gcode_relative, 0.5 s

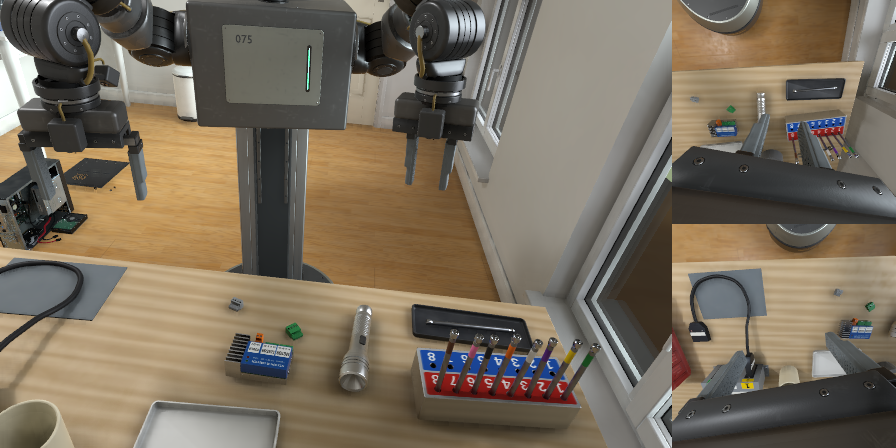R 581 -251 259, 0 0 -100, 0 100 0, 110. L 576 226 278, 8 5 -100, 46 88 8, 40. Camera 1148 -14 589, -81 15 -56, 13 99 8

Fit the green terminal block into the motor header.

T2 G91 G1 X5.8 Y-69.2 Z-70.2 A10.1 B0.1 C-39.5 S40.2
